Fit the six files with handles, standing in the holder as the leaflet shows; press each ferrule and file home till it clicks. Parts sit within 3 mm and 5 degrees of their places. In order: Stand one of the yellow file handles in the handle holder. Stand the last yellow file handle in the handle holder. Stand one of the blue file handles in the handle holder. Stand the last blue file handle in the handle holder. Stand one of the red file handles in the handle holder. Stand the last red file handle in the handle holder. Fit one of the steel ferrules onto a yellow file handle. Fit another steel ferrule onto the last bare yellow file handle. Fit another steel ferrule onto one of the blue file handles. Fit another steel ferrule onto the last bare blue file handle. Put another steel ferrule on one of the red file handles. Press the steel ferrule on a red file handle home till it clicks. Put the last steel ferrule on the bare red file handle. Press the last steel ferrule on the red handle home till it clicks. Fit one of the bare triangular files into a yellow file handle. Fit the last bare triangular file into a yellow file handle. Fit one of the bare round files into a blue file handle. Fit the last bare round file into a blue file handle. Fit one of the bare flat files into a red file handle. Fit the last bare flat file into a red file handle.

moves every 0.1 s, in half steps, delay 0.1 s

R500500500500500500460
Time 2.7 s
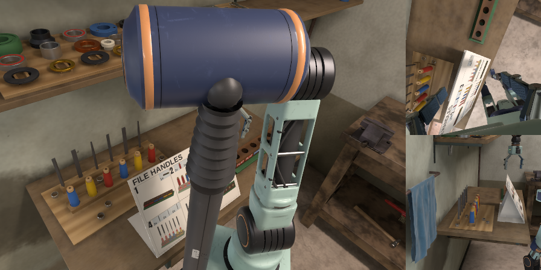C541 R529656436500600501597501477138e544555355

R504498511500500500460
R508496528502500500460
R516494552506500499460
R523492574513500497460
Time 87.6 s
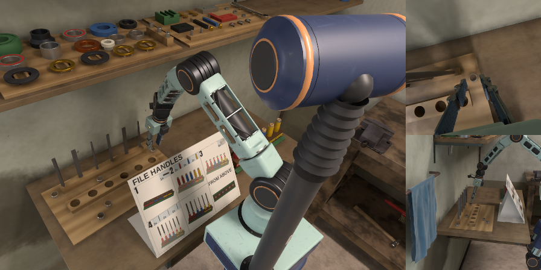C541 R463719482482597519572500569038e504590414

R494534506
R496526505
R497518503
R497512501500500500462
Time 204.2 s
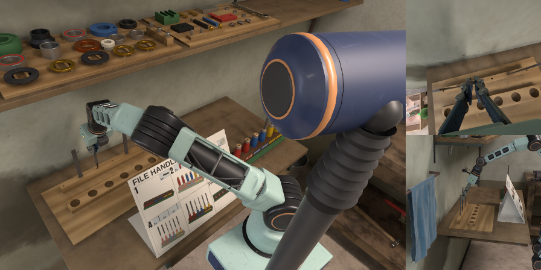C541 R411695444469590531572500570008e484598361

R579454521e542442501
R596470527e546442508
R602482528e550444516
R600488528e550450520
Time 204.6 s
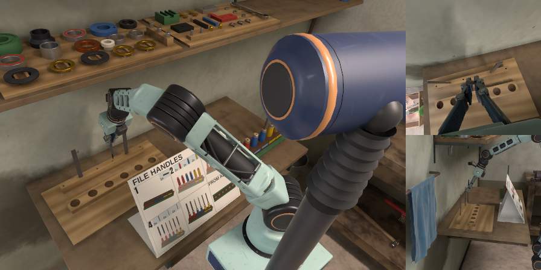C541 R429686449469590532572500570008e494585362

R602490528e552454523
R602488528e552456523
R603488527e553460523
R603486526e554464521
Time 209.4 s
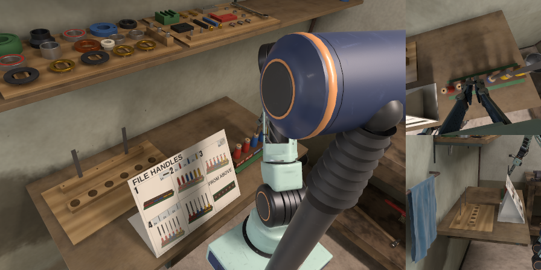C541 R581685494470590532573500569008e555576413

R498516499
R498518499
R498520499
R498516499
R498510499
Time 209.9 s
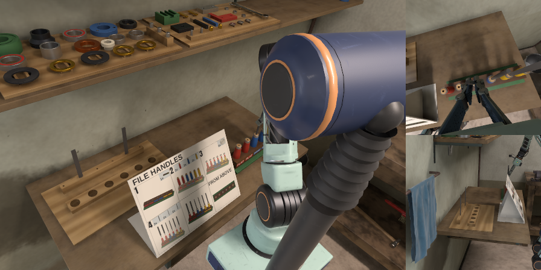C541 R581685494470589533573500568008e555576414

R500502500
R501494498
R501486498e492498498
R498486499
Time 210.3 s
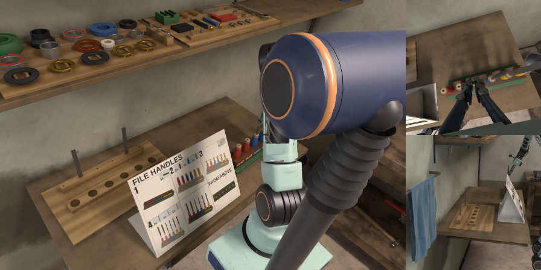C541 R581685494470590532573500568008e555576413

R500492500
hold
R500498500
hold
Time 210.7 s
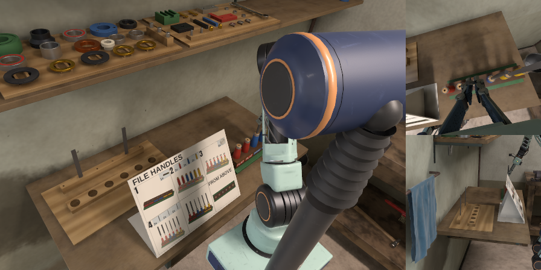C541 R581683494470590532573500568008e554575413

hold
hold
R500506500
R500510500
R500508500
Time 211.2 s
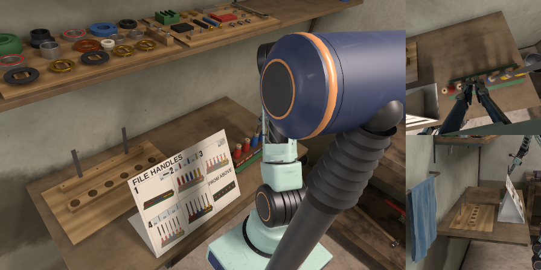C541 R581684494470590532573500569008e554575413

R501504498500500500528
hold
hold
hold
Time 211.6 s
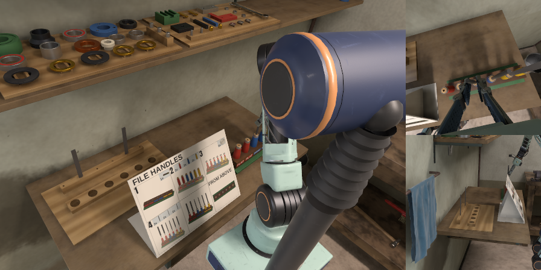C541 R581685494470590532573500569023e554576413

hold
hold
R499498504
R488490517
R473480533
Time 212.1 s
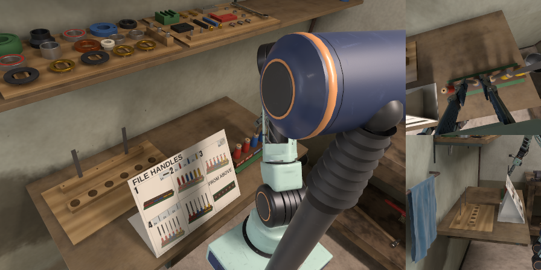C541 R581685494470590532573500569036e554576413

R450472545
R428470546
R409478528
R398490505e452490474
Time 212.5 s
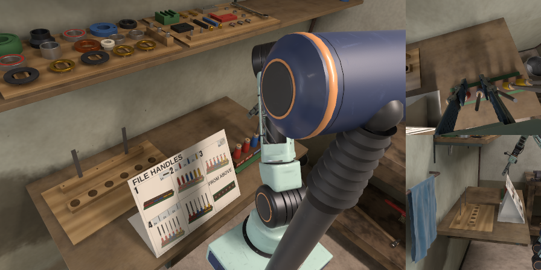C541 R570679503470590532573500569036e550577414

R391500486e448486465
R397508474e456482461
R398512465e461480458
R399514461e465484459
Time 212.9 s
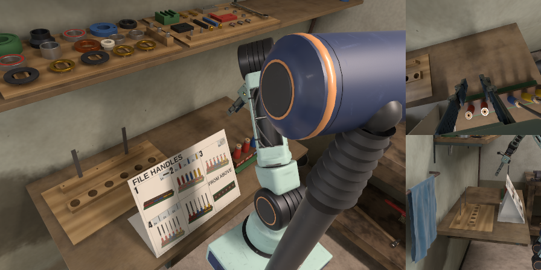C541 R547679501470590532573500568036e539574406

R400516458500498500500e467486460
R402516458e468488461
R403516456e470492463
R403518454e469494465
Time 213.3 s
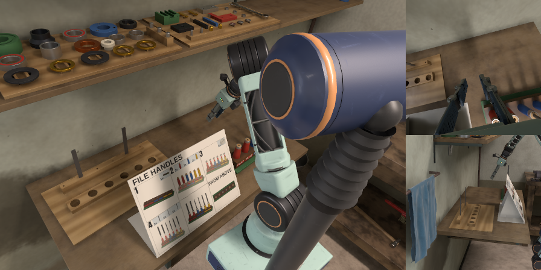C541 R525682492470590532572499569036e531570397

R403518454e469496467
R401520454e468500469
R405518455e468502469
R404518453e465504470
